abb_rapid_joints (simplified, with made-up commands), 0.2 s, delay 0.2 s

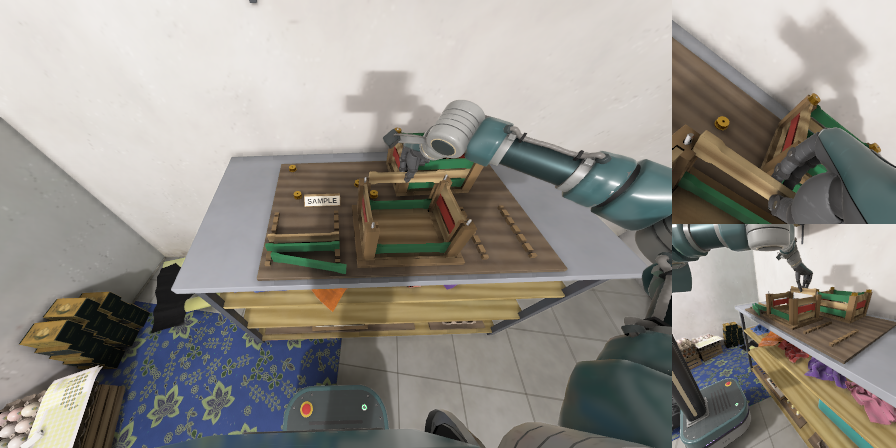R joints 95 57 -93 105 60 -65 55, 611 -225 967, 6 0 -100, 100 -1 6, 3, tips 15 37 124, 24 55 125, 7 55 125, -10 43 56, -22 42 51. Torso joints 639. Base. Camera 130 -29 1356, 63 0 -77, -2 -100 -2
MoveAbsJ [94.9,56.9,-93.0,104.8,59.6,-65.4,55.3], v10, fine, tool0;
g_MoveTo 3.2;
Set_thumb [15.0,36.8,124.2];
Set_index [24.0,54.9,125.2];
Set_middle [6.8,55.1,125.3];
Set_ring [-10.5,42.5,55.9];
Set_little [-22.2,42.2,50.9];
Set_torso [638.7];
Set_base [0.0,0.0,0.0];

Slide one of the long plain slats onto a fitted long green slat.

MoveAbsJ [92.7,56.7,-93.6,104.7,57.5,-64.3,56.4], v150, fine, tool0;
g_MoveTo 0.0;
Set_thumb [16.8,50.3,119.6];
Set_index [22.2,49.2,123.2];
Set_middle [5.3,48.4,122.0];
Set_ring [-10.2,42.4,56.1];
Set_little [-21.6,41.8,51.2];
Set_base [0.0,0.1,0.0];
